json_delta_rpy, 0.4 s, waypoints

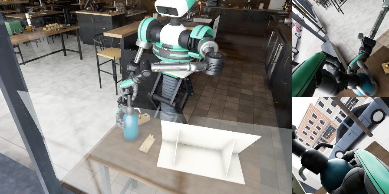R 521 78 126, 10 99 0, 99 -10 0, 83, tips 16 -7 124, 21 91 125, 5 91 125, -13 91 122, -28 91 109. L 517 83 278, 1 0 -100, -16 99 0, 20, tips 17 -28 124, 24 -63 125, 6 -65 125, -9 -41 58, -21 -40 53. Base. Camera 1123 704 802, -66 -55 -52, -65 76 2

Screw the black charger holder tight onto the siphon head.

{"right": {"position": {"x": -0.9, "y": -0.6, "z": 0.0}, "rotation": {"roll": 0.1, "pitch": 0.0, "yaw": 0.1}, "grip": 0.72, "thumb": {"thumb_x": 0.6, "thumb_y": 11.2, "thumb_z": 2.0}, "index": {"index_x": -0.2, "index_y": -8.8, "index_z": 0.4}, "middle": {"middle_x": -1.0, "middle_y": -3.0, "middle_z": 0.0}, "ring": {"ring_x": 1.0, "ring_y": -3.0, "ring_z": 0.0}, "little": {"little_x": 0.0, "little_y": -0.1, "little_z": 0.1}}, "left": {"position": {"x": 0.3, "y": -1.3, "z": -0.3}, "rotation": {"roll": -0.2, "pitch": 0.4, "yaw": -52.3}, "grip": 0.06, "thumb": {"thumb_x": -1.9, "thumb_y": -17.0, "thumb_z": -5.0}, "index": {"index_x": -1.3, "index_y": 7.2, "index_z": -2.3}, "middle": {"middle_x": -0.3, "middle_y": 8.3, "middle_z": -3.1}, "ring": {"ring_x": -1.0, "ring_y": -1.0, "ring_z": -2.0}, "little": {"little_x": 0.0, "little_y": -1.0, "little_z": -1.0}}, "base": {"forward": 0.0, "left": 0.1, "turn_left": 0.0}}
